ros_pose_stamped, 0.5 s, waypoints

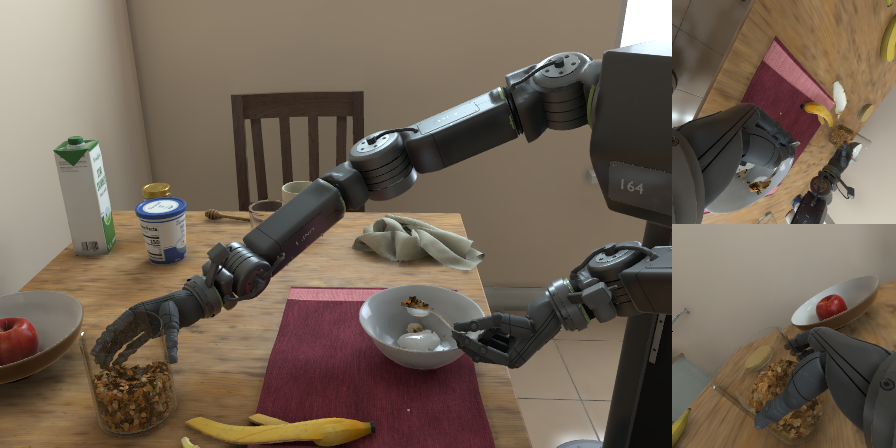R 745 -396 77, 73 62 -27, 65 -76 -1, 81, tips 12 -14 102, 17 88 104, 3 87 105, -11 85 103, -23 77 90. L 441 -109 115, 58 -81 9, -25 -7 97, 0, tips 13 -35 104, 20 -42 105, 5 -44 105, -9 -36 47, -18 -35 43. Camera 970 274 539, -60 -70 -40, -75 66 -2
right_pose: {position: {x: 0.7445, y: -0.3963, z: 0.0773}, orientation: {x: -0.750, y: -0.273, z: -0.564, w: 0.210}}
right_gripper: {position: 0.0806}
right_thumb: {thumb_x: 0.0120, thumb_y: -0.0138, thumb_z: 0.1019}
right_index: {index_x: 0.0174, index_y: 0.0876, index_z: 0.1042}
right_middle: {middle_x: 0.0030, middle_y: 0.0867, middle_z: 0.1051}
right_ring: {ring_x: -0.0112, ring_y: 0.0851, ring_z: 0.1026}
right_little: {little_x: -0.0231, little_y: 0.0774, little_z: 0.0905}
left_pose: {position: {x: 0.4405, y: -0.1088, z: 0.1145}, orientation: {x: 0.664, y: 0.125, z: 0.309, w: 0.670}}
left_gripper: {position: 0.0000}
left_thumb: {thumb_x: 0.0133, thumb_y: -0.0347, thumb_z: 0.1038}
left_index: {index_x: 0.0202, index_y: -0.0421, index_z: 0.1054}
left_middle: {middle_x: 0.0054, middle_y: -0.0443, middle_z: 0.1048}
left_ring: {ring_x: -0.0086, ring_y: -0.0358, ring_z: 0.0468}
left_little: {little_x: -0.0183, little_y: -0.0350, little_z: 0.0426}

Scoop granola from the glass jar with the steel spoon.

right_pose: {position: {x: 0.7445, y: -0.3963, z: 0.0773}, orientation: {x: -0.750, y: -0.272, z: -0.565, w: 0.211}}
right_thumb: {thumb_x: 0.0124, thumb_y: -0.0153, thumb_z: 0.1008}
right_index: {index_x: 0.0175, index_y: 0.0887, index_z: 0.1042}
right_middle: {middle_x: 0.0031, middle_y: 0.0878, middle_z: 0.1051}
right_ring: {ring_x: -0.0111, ring_y: 0.0861, ring_z: 0.1025}
right_little: {little_x: -0.0232, little_y: 0.0774, little_z: 0.0905}
left_pose: {position: {x: 0.4411, y: -0.1173, z: 0.1245}, orientation: {x: 0.605, y: -0.064, z: 0.367, w: 0.704}}
left_thumb: {thumb_x: 0.0219, thumb_y: -0.0728, thumb_z: 0.0762}
left_index: {index_x: 0.0130, index_y: -0.0204, index_z: 0.0925}
left_middle: {middle_x: 0.0034, middle_y: -0.0263, middle_z: 0.0929}
left_ring: {ring_x: -0.0089, ring_y: -0.0352, ring_z: 0.0474}
left_little: {little_x: -0.0177, little_y: -0.0341, little_z: 0.0434}
